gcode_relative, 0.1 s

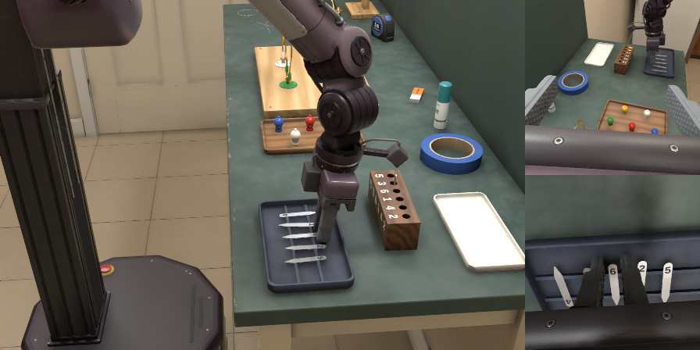R 439 -430 20, -14 -1 -99, 4 -100 0, 16. L 480 83 314, 25 -92 -29, -97 -24 -9, 110. Camera 308 -1204 615, 4 84 -53, 100 -6 -2

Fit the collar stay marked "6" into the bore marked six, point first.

G4 P0
